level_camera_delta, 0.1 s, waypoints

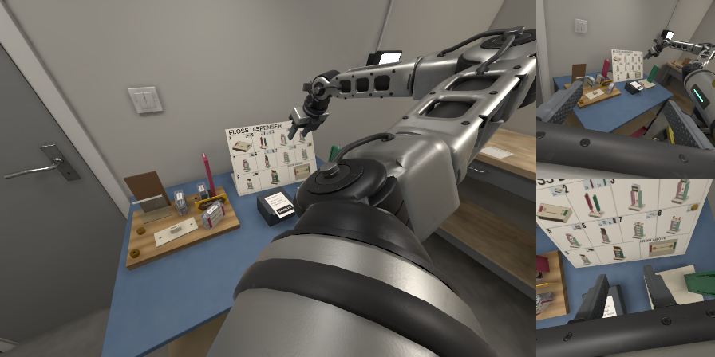R 107 261 614, -22 85 48, 90 -1 43, 48. L -406 62 -175, 34 16 93, 94 -7 -33, 110. Base. Head -66 37. Camera 558, 0 60 80, 100 0 0

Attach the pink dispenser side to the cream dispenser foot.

R426507491500498501500 L499500500 B499500500 E501500
